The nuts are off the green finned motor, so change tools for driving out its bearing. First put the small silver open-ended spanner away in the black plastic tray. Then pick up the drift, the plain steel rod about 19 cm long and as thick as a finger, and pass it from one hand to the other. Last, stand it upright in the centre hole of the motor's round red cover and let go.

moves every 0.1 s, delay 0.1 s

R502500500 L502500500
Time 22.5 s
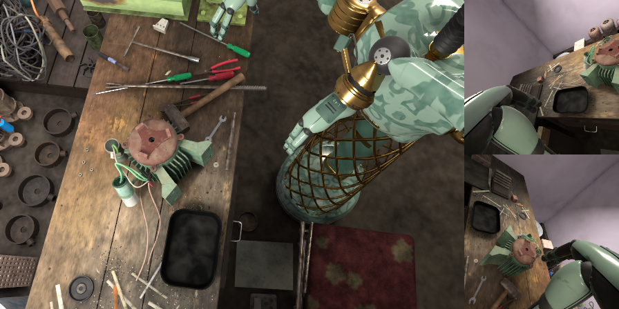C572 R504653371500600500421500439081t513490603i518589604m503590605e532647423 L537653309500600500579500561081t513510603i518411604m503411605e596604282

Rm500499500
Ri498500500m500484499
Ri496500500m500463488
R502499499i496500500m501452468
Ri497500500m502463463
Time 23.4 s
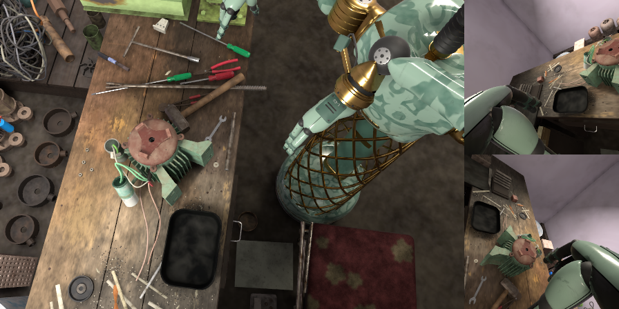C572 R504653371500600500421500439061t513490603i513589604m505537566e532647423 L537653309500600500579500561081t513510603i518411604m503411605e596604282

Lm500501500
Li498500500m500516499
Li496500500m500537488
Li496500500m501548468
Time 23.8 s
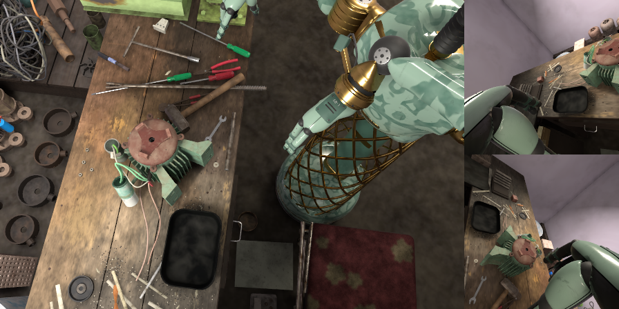C572 R504653371500600500421500439061t513489603i513589604m505537563e532647423 L537653309500600500579500561081t513510603i517411604m503419605e596604282

Li497500500m502537463
Lm501517472
hold
Lm500502494
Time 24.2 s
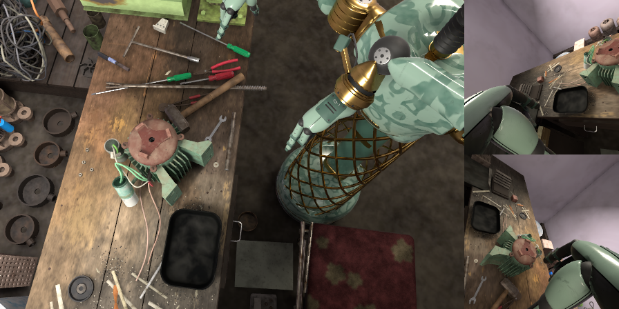C572 R504653371500600500421500439061t513489603i513589604m505537563e532647423 L537653309500600500579500561061t513510603i513411604m505463568e596604282

Lm500500496
R502501500 L502502499
R502505500e500506500 L502505499e498506501
R502510500e500511500 L502510500e498512501
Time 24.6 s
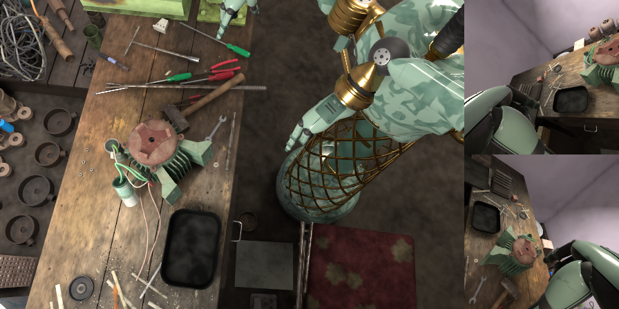C572 R504654371500600500421500439061t513489603i513589604m505537563e532647424 L537654309500600500579500561061t513511603i513411604m505463563e596604282

R501515499e499516500 L502515500e498517502
R501519499e500520500 L502520500e498520501
R502523500e502522502 L502524500e497522501
R502525500e505522503 L501526500e497522501
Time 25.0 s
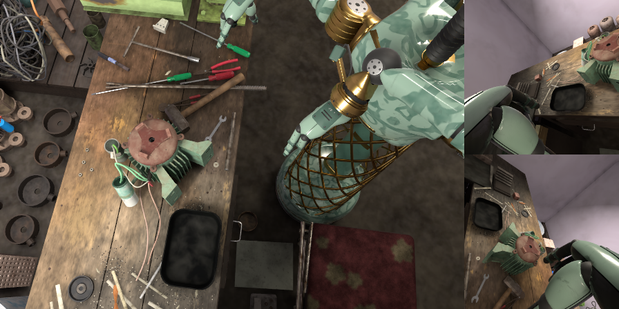C572 R504661371500600500421500439061t513489603i513589604m505537563e532654424 L537661309500600500579500561061t513511603i513411604m505463563e596611282

R502523500e502521502 L502523500e497522501
R502521500e501521501 L502521500e498521501
R502519499e499520500 L502519499e498521501
R502519499e499520500 L502519499e498521501
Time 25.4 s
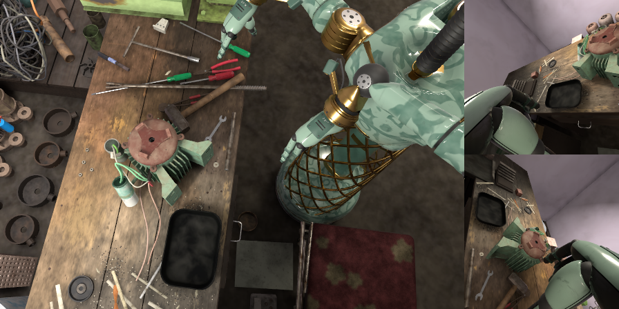C572 R504672371500600500421500439061t513489603i513589604m505537563e534664424 L537672309500600500579500561061t513511603i513411604m505463563e595620282

R502520500e500521500 L502520500e498521501
R502519500e500521500 L502520500e498521501
R502519500e500520500 L501520500e498521501
R502519500e500520500 L501519500e498521501
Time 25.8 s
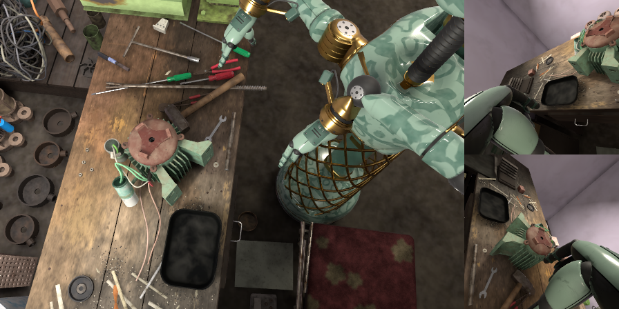C572 R504680371500600500421500439061t513489603i513589604m505537563e533673424 L537681309500600500579500561061t513511603i513411604m505463563e595630282

R502520500e500520500 L502520500e498521501
R501520499e500520500 L502521500e498521501
R501520499e500520500 L502521500e498521501
R502520500e500521500 L502520500e498521501
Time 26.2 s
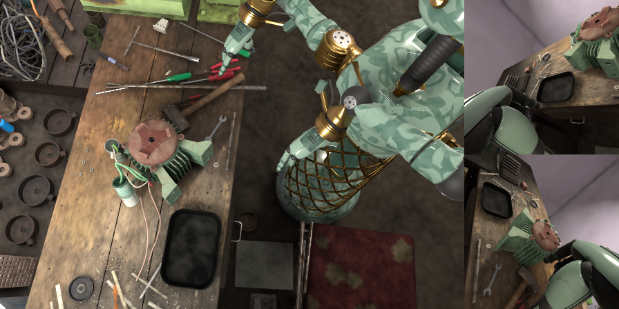C572 R504690371500600500421500439061t513489603i513589604m505537563e534682424 L537690309500600500579500561061t513511603i513411604m505463563e595639282

R502519500e500520500 L502519499e498521501
R502519500e500520500 L501519499e498521501
R502520499e500520500 L501520500e498521501
R501519499e500520500 L502520500e498521502
